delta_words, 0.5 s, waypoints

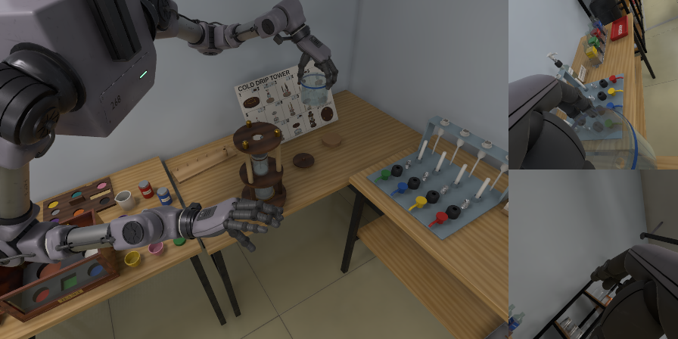R -32 521 362, 83 49 -26, 53 -84 9, 96, tips 15 -12 123, 26 105 124, 5 106 125, -16 106 122, -40 102 103. L 151 484 904, 0 100 0, -85 0 53, 84, tips 16 3 124, 25 -96 125, 5 -97 125, -12 -43 56, -28 -40 51. Base. Camera 925, -7 69 72, 100 10 0

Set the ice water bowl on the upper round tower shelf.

R left 1 near 1 L left 1 near 1 tipaway 0 close 15t502468500i499518501m500516499r500500500l500500500 B394411502
